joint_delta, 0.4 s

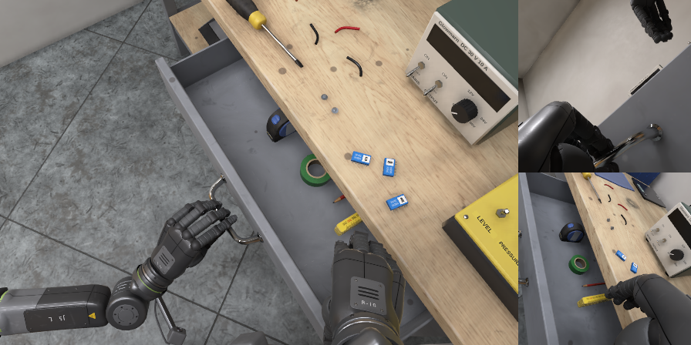R joints 78 66 -42 133 -110 98 -124, 429 -265 950, 0 0 -100, 100 0 0, 96, tips 15 -12 123, 21 106 124, 4 106 125, -13 107 122, -28 104 102. L joints 46 24 -80 97 -90 -46 125, 520 -77 797, 80 -55 -26, -21 16 -97, 2, tips 16 -38 123, 22 -57 127, 6 -54 125, -12 -62 121, -28 -56 109. Torso joints 178. Camera 361 -196 1482, 35 12 -93, 24 -97 -3

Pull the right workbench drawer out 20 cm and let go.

R499500500499499499499500 L470563499582497489479551t499526501i499472495m498471499r500476501l499476500
